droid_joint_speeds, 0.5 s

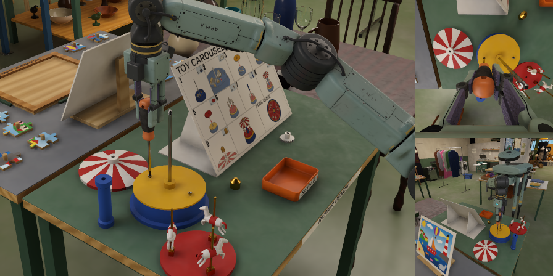R joints -4 119 -97 44 -65 106 132, 784 297 227, 0 -1 -100, -99 -14 0, 31. Torso joints 619. Base. Camera -20 1034 835, 55 -65 -52, -74 -67 4

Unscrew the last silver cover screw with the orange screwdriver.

[0.04, -0.06, 0.17, 0.07, -0.15, 0.02, -1.99, 0.82, 0.000, 0.000, 0.000, 0.000]
